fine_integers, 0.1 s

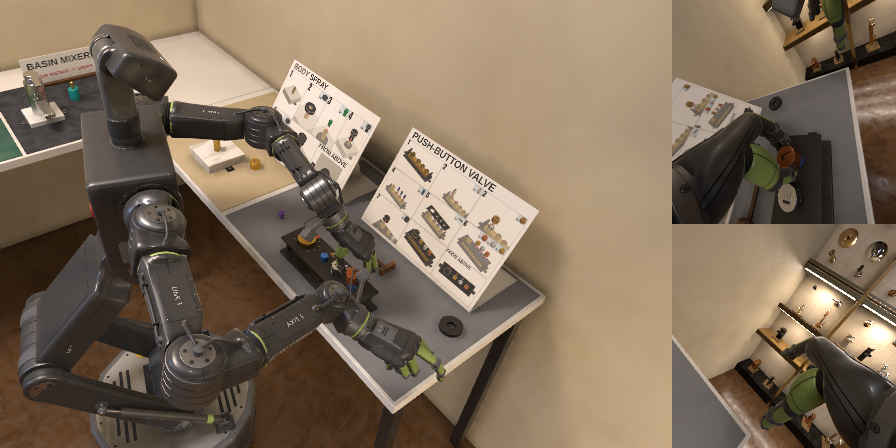R 465 -544 127, 37 -29 -88, 59 -66 47, 95, tips 15 -9 124, 24 99 126, 6 103 126, -10 40 66, -21 40 59. L 455 -257 107, 1 0 -100, -75 66 0, 26, tips 15 -24 124, 24 -66 126, 6 -66 125, -10 -43 56, -22 -41 51. Base. Camera 37 -1032 1037, 32 68 -66, 93 -36 8
46450,-54441,12702,25127,9823,3490,9518,1481,-922,12393,2367,9863,12648,640,10329,12567,-969,4021,6582,-2109,3953,5893,45512,-25733,10689,-12976,28509,-3,2629,1495,-2429,12428,2391,-6551,12559,564,-6564,12544,-1035,-4306,5580,-2176,-4136,5099,0,0,0

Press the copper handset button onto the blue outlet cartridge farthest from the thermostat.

46441,-54479,12670,25117,9813,3496,9600,1502,-867,12383,2408,10285,12575,633,10409,12562,-969,3946,6580,-2087,3954,5908,45541,-25760,10707,-12969,28498,-11,1103,1596,-4038,12029,2250,-5646,12317,556,-5782,12244,-1058,-4339,5551,-2101,-4055,5184,10,0,1
